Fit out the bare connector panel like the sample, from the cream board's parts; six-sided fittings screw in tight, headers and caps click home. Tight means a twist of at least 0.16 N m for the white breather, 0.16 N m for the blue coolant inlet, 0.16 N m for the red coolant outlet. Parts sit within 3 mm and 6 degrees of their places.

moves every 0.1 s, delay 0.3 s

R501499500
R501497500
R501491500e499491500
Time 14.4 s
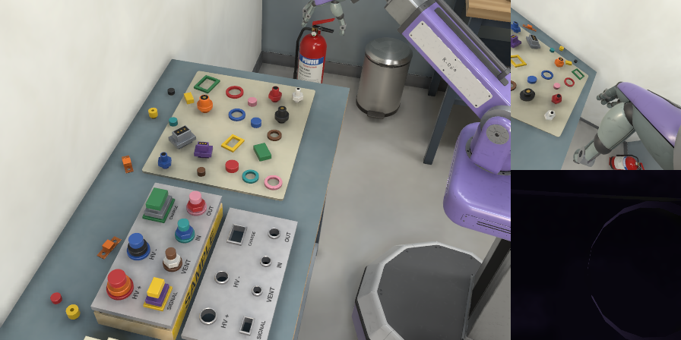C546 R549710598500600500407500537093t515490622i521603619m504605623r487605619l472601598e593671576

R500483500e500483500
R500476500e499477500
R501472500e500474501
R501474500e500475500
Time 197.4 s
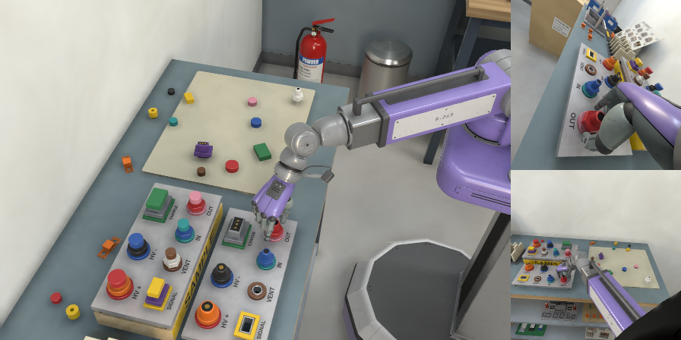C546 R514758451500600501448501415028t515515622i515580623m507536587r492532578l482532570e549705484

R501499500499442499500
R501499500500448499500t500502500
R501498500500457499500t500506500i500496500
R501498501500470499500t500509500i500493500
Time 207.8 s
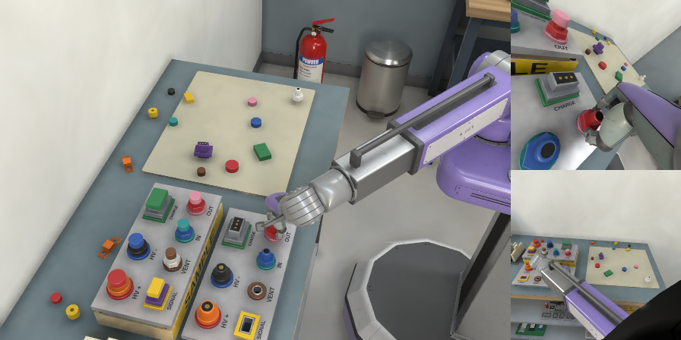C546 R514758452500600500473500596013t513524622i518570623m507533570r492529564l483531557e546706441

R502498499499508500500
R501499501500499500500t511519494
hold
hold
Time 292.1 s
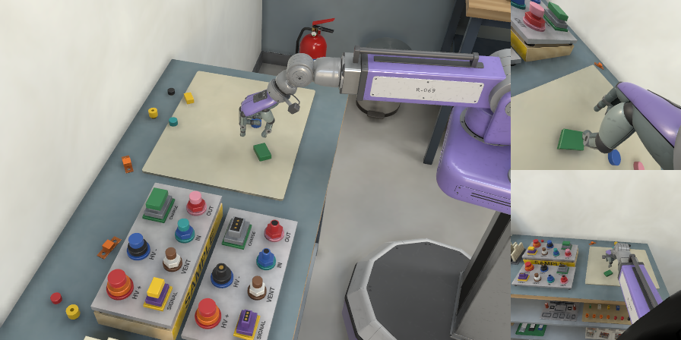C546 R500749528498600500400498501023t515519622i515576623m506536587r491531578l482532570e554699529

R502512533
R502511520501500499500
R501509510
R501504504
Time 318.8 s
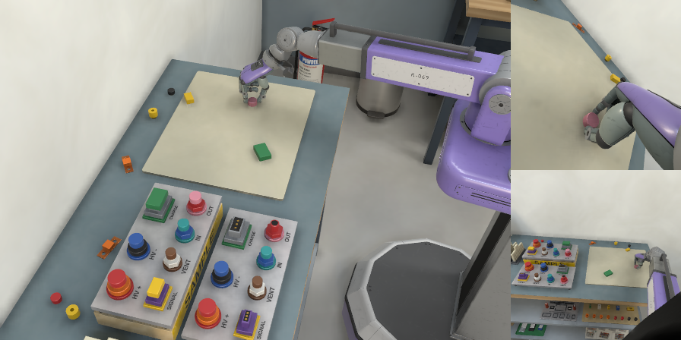C546 R499764581500600500400500493010t515527622i515567623m507536587r491531578l482532570e548711575

R500487499m500498496r500499496l501499496
R500482491m500499496r500499496l501499496
R500481479m500499496r500499496l501500496
R501480462t502514496m500499496r500499496l501500497
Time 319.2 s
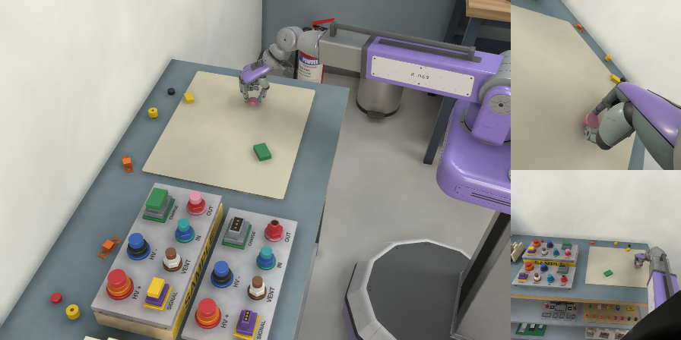C546 R499763581500600500400500492008t515527622i516565623m507534582r492530574l483531566e548710575

R501480448m500499496r500499496l501500497
R501482439m500499496r500499496l500500498
R501484435
R503486433m500500497r500500496l500501499
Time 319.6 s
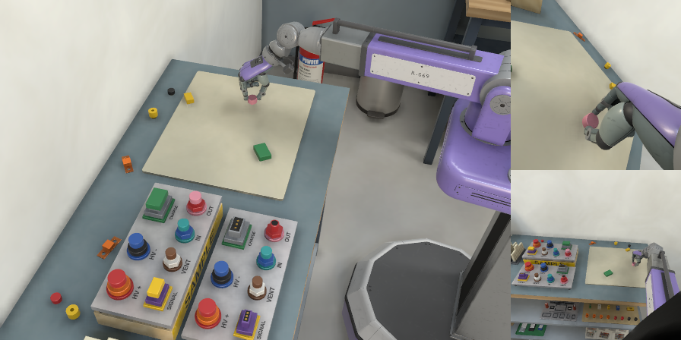C546 R499755570500600500400500493007t515527622i516565623m507532576r492529569l484530560e549702562

R504488433
R505489434
R505490434m500500498r500501498
R507490434
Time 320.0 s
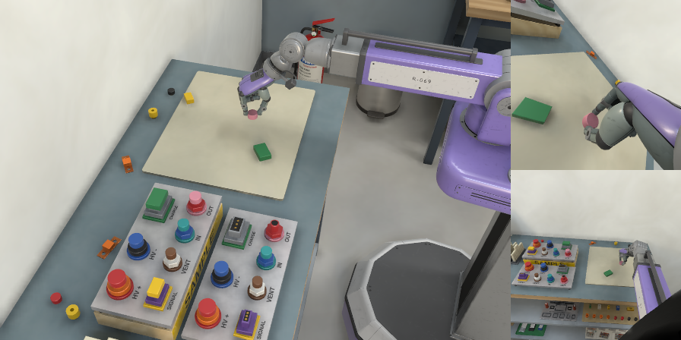C546 R499749546500600501400500493007t515527622i516565623m507532573r492528566l483530558e551699545

R508491433
R509492434499501500500
R510493434
R512494434
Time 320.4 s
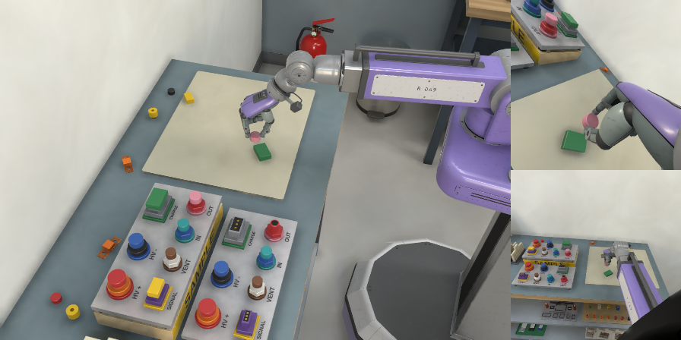C546 R501745518500600501400500493007t515527622i516565623m507532570r492529564l483531557e554695522

R513496435
R513497436
R513498437
R514500443
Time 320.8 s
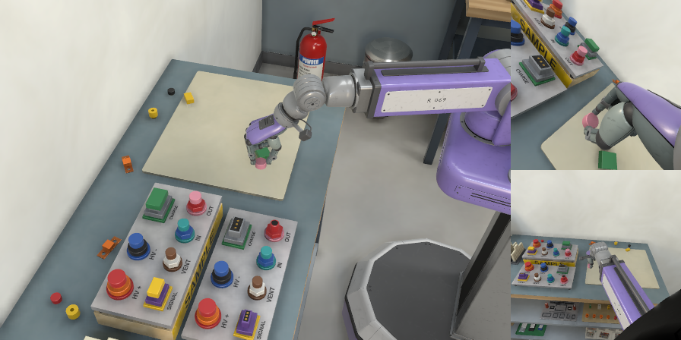C546 R505743490500600501400500494007t515527622i516565623m507532570r492529564l483531557e558693499

R513502452
R510506464
R507509474
R504510486
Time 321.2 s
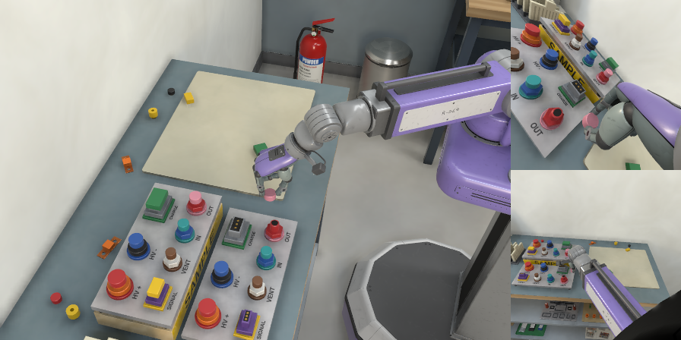C546 R511742461500600501400500494007t515527622i516565623m507532570r492529564l483531557e563693475

R502509495
R501505501
hold
hold
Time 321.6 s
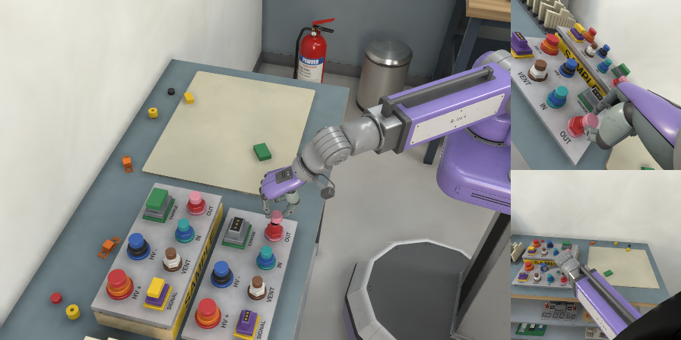C546 R514746452500600500400500494007t515527622i516565623m507532570r492529564l483531557e564696469

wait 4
R500500502
hold
hold
hold
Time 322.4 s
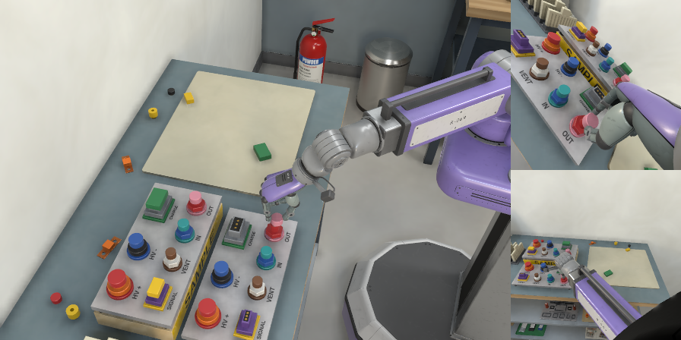C546 R514747452500600500400500494007t515527622i516565623m507532570r492529564l483531557e564697469

R500499500t503514496
R498500500501500501500
R498501500
R499501500
R500501501
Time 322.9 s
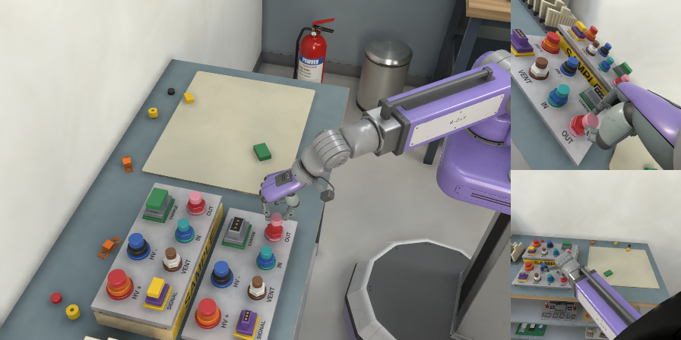C546 R514747452500600500400500494007t515527622i516565623m507532570r492529564l483531557e564697469

R501501501
R501502501
R500503501
R500504501
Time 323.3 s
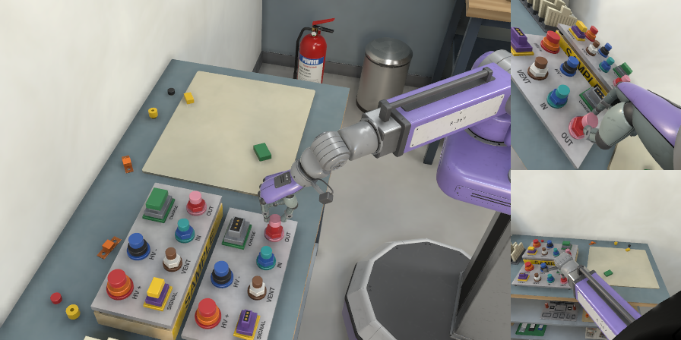C546 R513748451500600501400500494007t517527622i516565623m507532570r492529564l483531557e563698468

R501504501
R501504501
R501504501
R500503501
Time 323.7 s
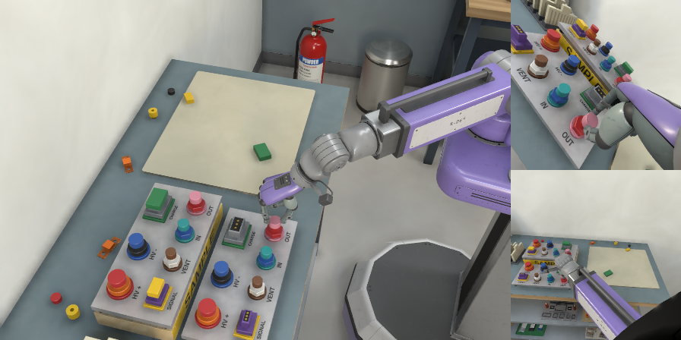C546 R513750452500600501400500494007t517527622i516565623m507532570r492529564l483531557e563699468

Rt500514496
hold
hold
R501499501t501507498i501493499
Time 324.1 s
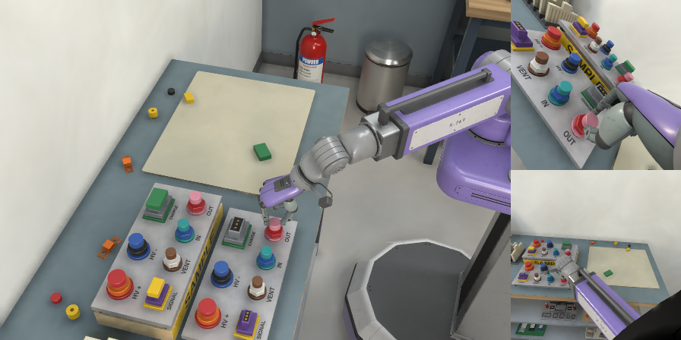C546 R513752452500600501400500494007t517527622i516565623m507532570r492529564l483531557e563701469

Rt501500500i500499500r500500501l499500500
Rt501499500i500501500r500499500l499500500
Rr500500499l501500500
Rt500499500i500501500r500500499l501500500
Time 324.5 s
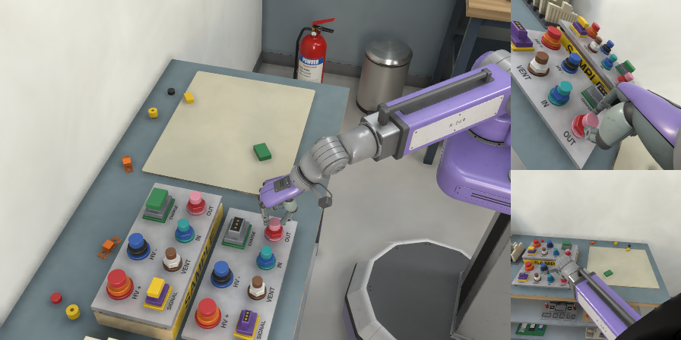C546 R513752452500600501400500494007t516527622i516565623m507532570r492529564l483531557e563700469

Ri500501500
R500498500t500495500i500505500m500500501r500500501l500500501
R500496500i500507500m500500503r500500505l500499505
R501490501t499497500i499505500m500502511r499501509l500500509
R501485501t499500500m500501508l500500506
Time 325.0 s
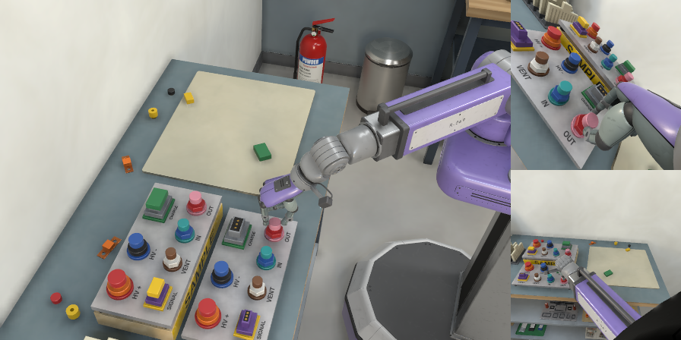C546 R513752452500600501400500494011t516524622i516567623m507532570r493529564l483531556e563700469

R497486501499500503500r499501505l500502508
R492491501499500506500m500501505r500501503l500502506
R488496502499500507500m500501505r500501503
R486500502499500506500r500501502
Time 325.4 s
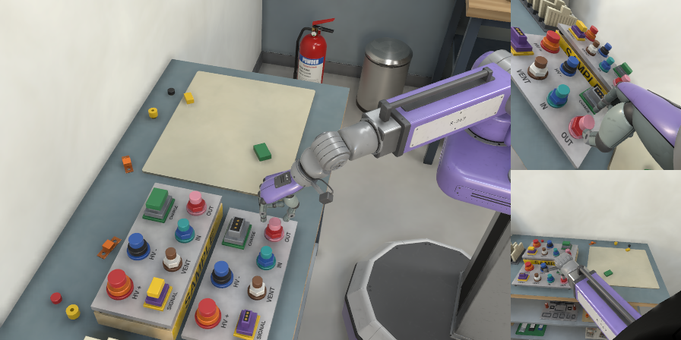C546 R513747451499600501400499494018t516521622i515573623m507533579r492530573l482530564e563698468

R490505502500500504500m499501503r500501502l500501502
R497509501m499501502
R501511501m500501502
R501512501m500502502l500500501
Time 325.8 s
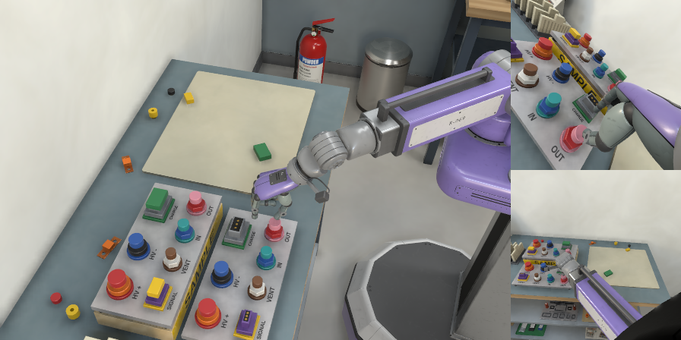C546 R507747452491600500401491494018t515521622i515573623m507534584r492531577l482532569e562698469

R500512501
Rt499497502
Rt499496503
Rt499495503
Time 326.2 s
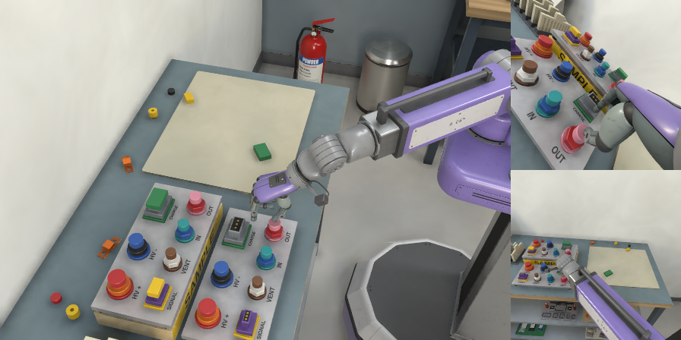C546 R508749452490600499401490494015t516525620i515573623m506536586r492532578l482532570e562701469

R498508501t500492503i500502500
R498502501t500488503i500505500
R498494502t500487503
R499486504t500487502
R499480509500499501500t500493501
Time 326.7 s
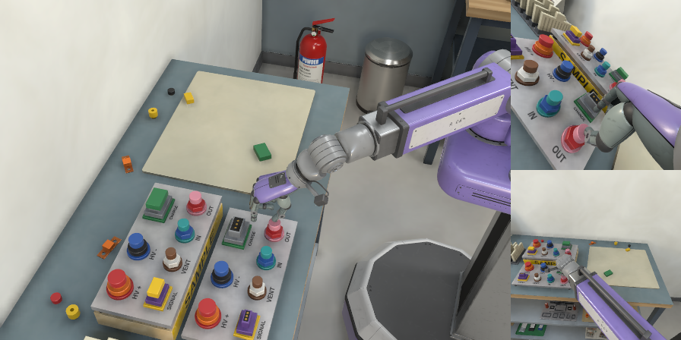C546 R507749452491600500401491493016t515524621i515574623m506537587r492532579l482532571e562701469

R496482524500497500500t500502499
R492488542500495499500t500505499
R490495558500493498500t500505499
R490501568500492497500
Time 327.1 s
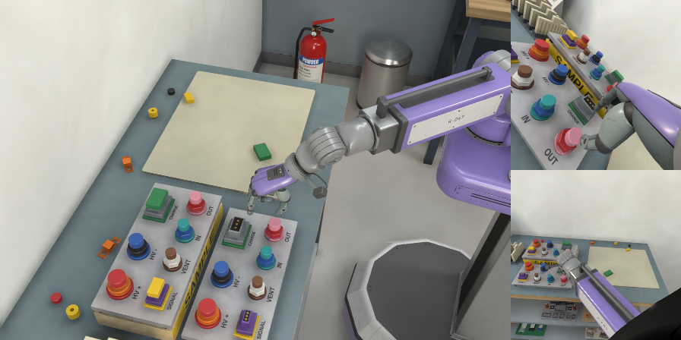C546 R506743454490600500401490492031t515511623i515578623m506537587r492532579l482532571e561697470

R493506572500492497500
R497510571501492497500
R501513571501492498500
R504515570501492498500
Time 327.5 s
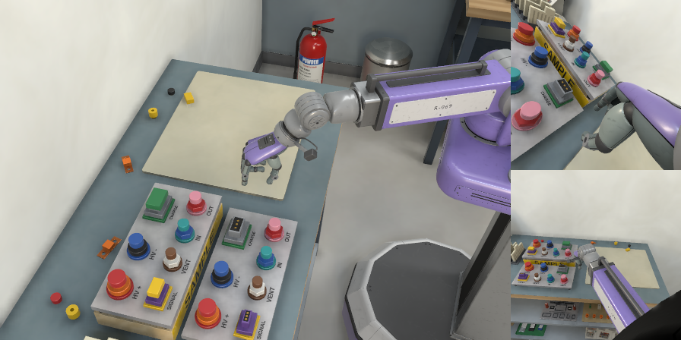C546 R502743482495600498402494481026t515517622i515578623m506537587r492532579l482532571e556695497

R507517564501493498500
R509518557502494498500
R509518544502495498500
R507518532501496498500
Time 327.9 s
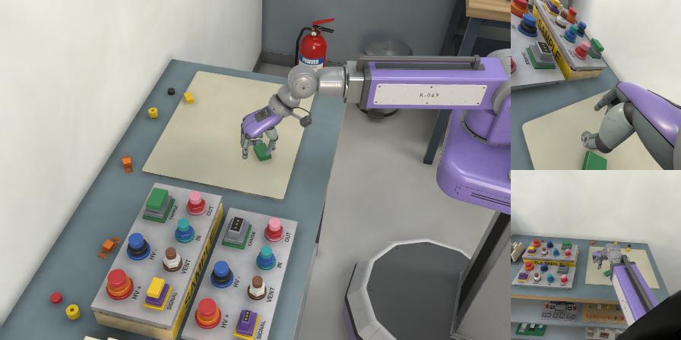C546 R502748508497600498404497471026t515517622i515578623m506537587r492532579l482532571e555698516

R505516519
R503511509
R502505503501500500500
R501501501
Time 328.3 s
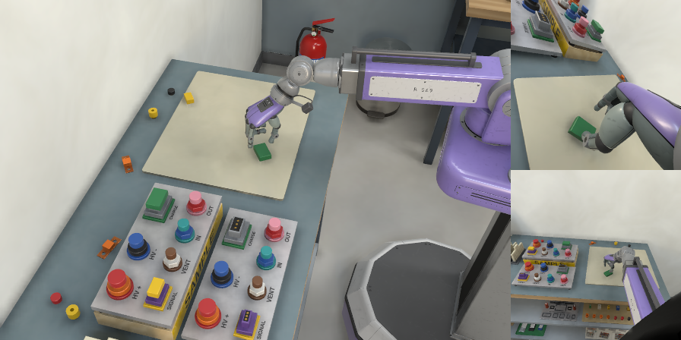C546 R505756524500600499406500465026t515517622i515578623m506537587r492532579l482532571e555703533

hold
hold
hold
R502504501
R502509501t500499500
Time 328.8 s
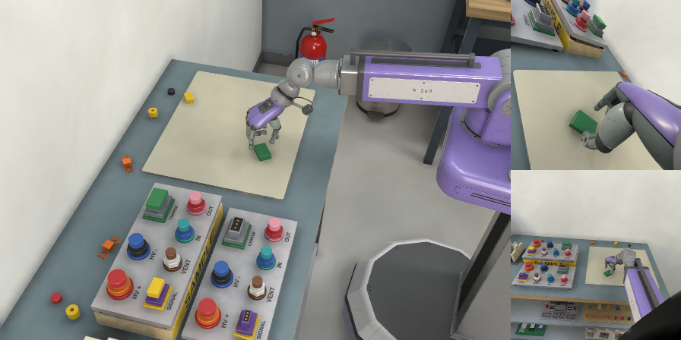C546 R506758526500600500407500464026t515517622i515578623m506537587r492532579l482532571e555706534

R502511501t500502500i500497500
R502511501t500506500i500493500
R502508501t500509500
R501506500t500500499
Rt500504499i501491499m500499498r500499498l501500499
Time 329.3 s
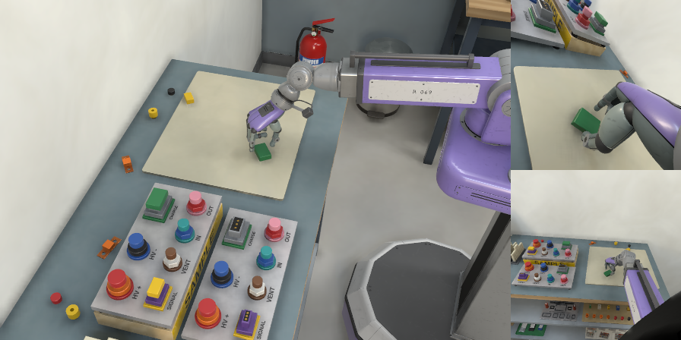C546 R506761526500600500406500465025t515517622i515577623m506537587r492532579l482532571e555708534

Rt501509497i502486498m500498496r500499496l501499496
Rt501514497i502484497m500498496l502499496
Rm500498496r500499496l502499496
R501498501m500498496r500499496l501499496
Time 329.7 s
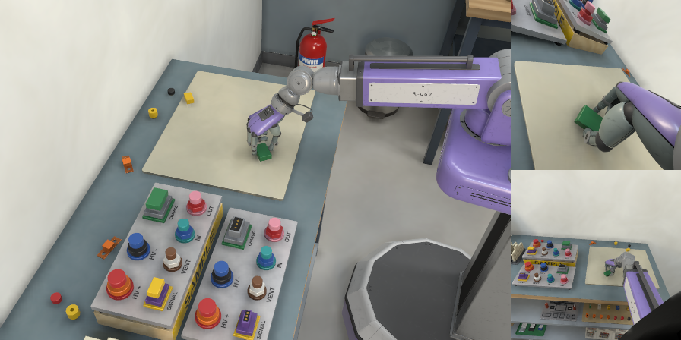C546 R506764526500600500407500465017t515522622i515570623m506536587r492531578l482532570e555711534

R501493501i501487498m500498496r500499496l501499496
R500486499m500499496r500499496l501499496
R499480491500502500500m500499496r500499496l501500496
R496476479500505500500m500499496r500499496
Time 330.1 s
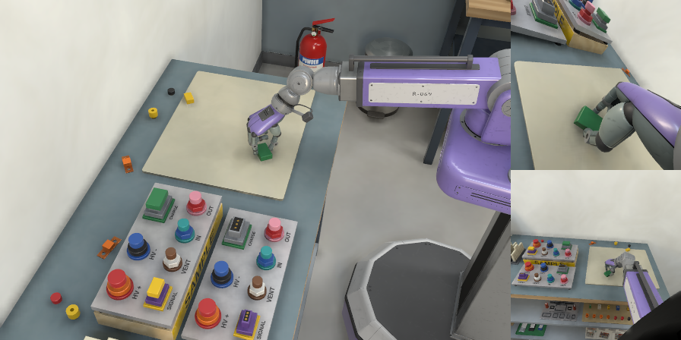C546 R506764526500600500407500465013t515522622i515567623m506534581r492530573l483531564e555710534

R493474462500509500500m500499496r500499496l500500498
R489474447500512500500m501499496r500499496l500500498
R488476438500514500500
R487480436500515501500i502489498m500500497r500500497l500501499
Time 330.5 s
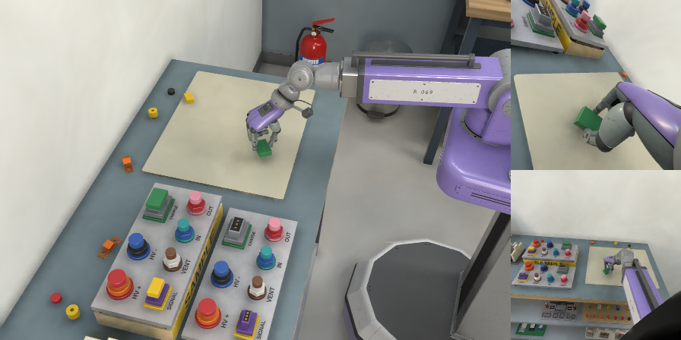C546 R505757522500600500405500468013t515522622i515567623m506532577r492529569l484530560e555705530

R487483434499516501500
R487485433499516500500
R486487433499516500500i501488497m500501498r500501498
R487491436499515501500
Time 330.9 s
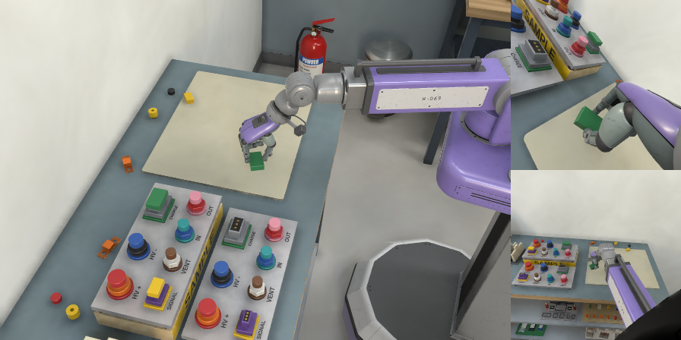C546 R500747497500600501401501486012t515522622i515567623m507532573r492528566l483530557e552697507

R488496441499514501500
R490499449499512500500
R492505461499509500500
R495510473499506500500
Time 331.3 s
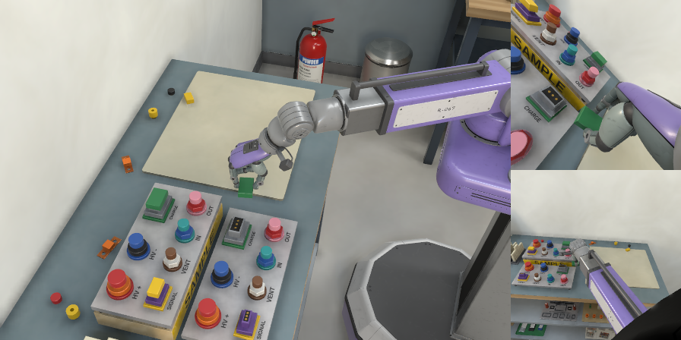C546 R494742466500600501401500511013t515522622i515567623m507533570r492529564l483531557e545693472

R498511486
R500509496500501500500
R501505500
hold
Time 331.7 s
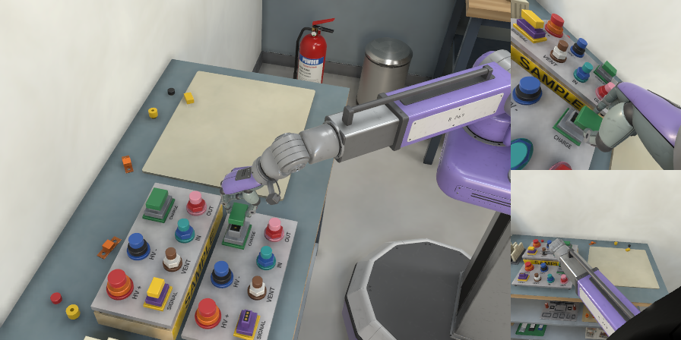C546 R491745452500600500403500523013t515522622i515567622m507533570r492529564l483531557e542695460

hold
hold
R500500502499501500500
R499502502499502499500
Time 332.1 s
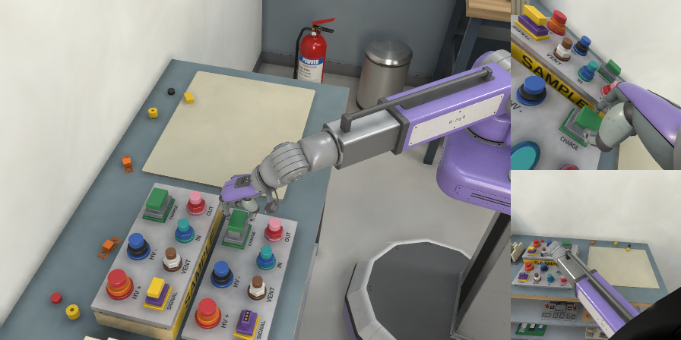C546 R491747450500600500403500524013t515522622i515567622m507533570r492529564l483531557e541697459

R498502502499501498500
R499501501
R500501501
R501502501
R501502501
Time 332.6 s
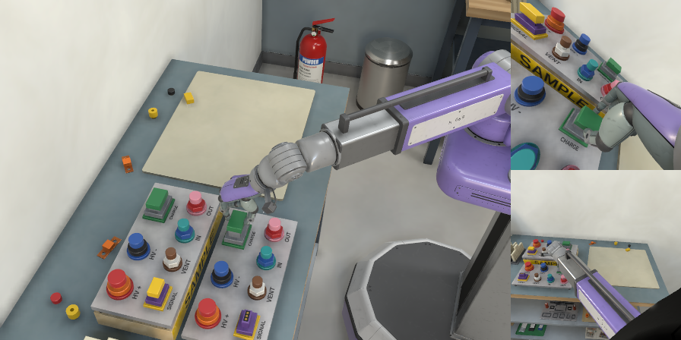C546 R490748451502600499403502525013t515522622i515567622m507533570r492529564l483531557e540697459

R501503501500501500500
R501503501
R501504501
R500503501
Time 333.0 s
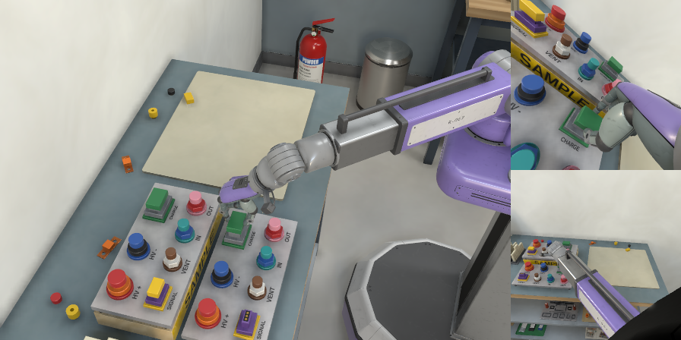C546 R490749451502600499403502525013t515522622i515567622m507533570r492529564l483531557e540698459

R500504501
hold
R501501501t502514496i502488498r499500498
hold
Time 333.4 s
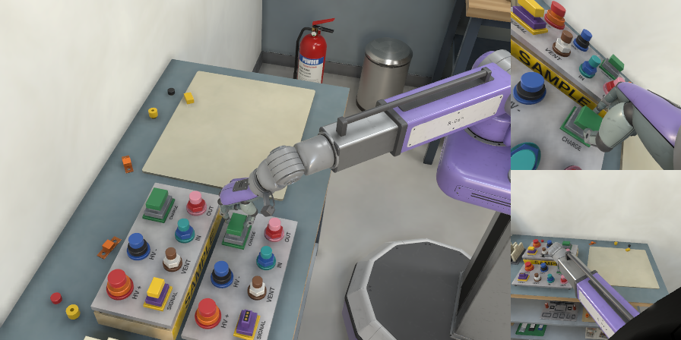C546 R490751451502600499403502526013t515522622i515567622m507533570r492529564l483531557e539700459

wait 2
Rt501507499i501494499r500500499
R501499501t499500500i499500500r501500500l501500500
Rt500499500i500501500r501500500l501500500
R500500501r499500500l500500501
Rt500499500i500501500r499500500l499500500
R501499500t500499500
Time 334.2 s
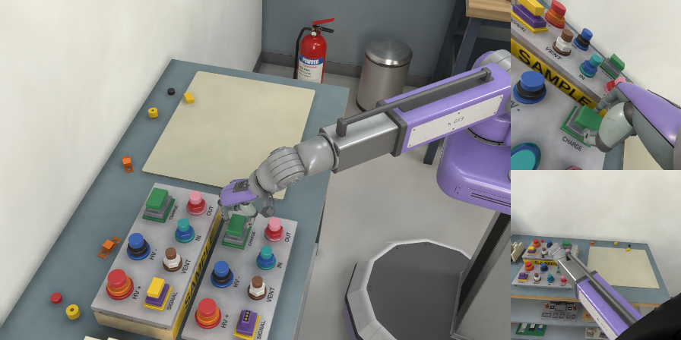C546 R490752451502600499403502526015t515521622i515569623m507533570r493529564l483531556e540700459

R501498500t500496500i500504500
R501496501l501500500
R501489501t500499500i500504500m500500503r500500503l500500502
R500483501500500501500i500504500m500501510l500500506
R496485502501500504500m500501507r500502509l500500510
